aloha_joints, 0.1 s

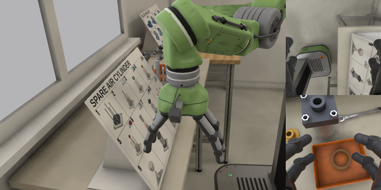R joints -7 -49 60 81 143 62 -76, 493 -215 924, 66 -20 -72, -29 -96 0, 66, tips 19 -41 142, 18 41 142, -18 41 143, -18 -41 143. L joints 55 15 40 54 126 141 -119, 370 610 983, 0 0 -100, 98 -18 0, 126, tips 18 74 147, 18 -74 147, -18 -74 147, -18 74 147. Torso joints 811. Base. Camera 357 1086 1339, 17 -88 -44, -99 -15 -8
[0.959, 0.268, 0.699, 0.938, 2.197, 2.453, -2.084, 1.00, 0.018, 0.074, 0.147, 0.018, -0.074, 0.147, -0.018, -0.074, 0.147, -0.018, 0.074, 0.147, -0.129, -0.853, 1.046, 1.420, 2.487, 1.083, -1.327, 0.53, 0.019, -0.041, 0.142, 0.018, 0.041, 0.142, -0.018, 0.041, 0.143, -0.018, -0.041, 0.143, 0.811, 0.000, 0.000, 0.000]

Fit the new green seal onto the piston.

[0.959, 0.269, 0.698, 0.938, 2.197, 2.452, -2.084, 1.00, 0.018, 0.074, 0.147, 0.018, -0.074, 0.147, -0.018, -0.074, 0.147, -0.018, 0.074, 0.147, -0.211, -0.773, 1.125, 1.357, 2.456, 1.260, -1.400, 0.55, 0.019, -0.042, 0.144, 0.018, 0.043, 0.144, -0.018, 0.043, 0.145, -0.018, -0.043, 0.145, 0.811, 0.000, 0.000, 0.000]
